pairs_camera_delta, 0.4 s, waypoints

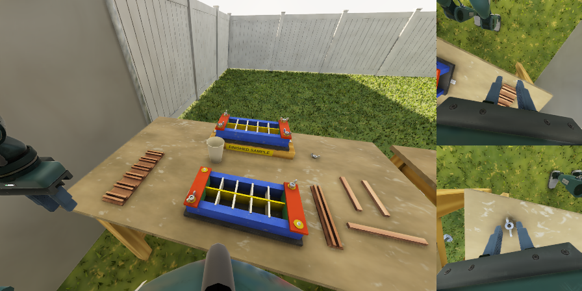R 673 370 338, -1 78 63, -98 12 -16, 30. L -368 140 341, 0 79 61, -100 1 -2, 30. Base. Head 0 38. Camera 534, 0 -79 -62

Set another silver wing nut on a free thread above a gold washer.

R: position x=-1 y=+18 z=+14 rotation rx=+0.1 ry=+0.0 rz=+0.0 | L: position x=+0 y=+0 z=+0 | base forward=+0 left=+0 turn_left=+0.0
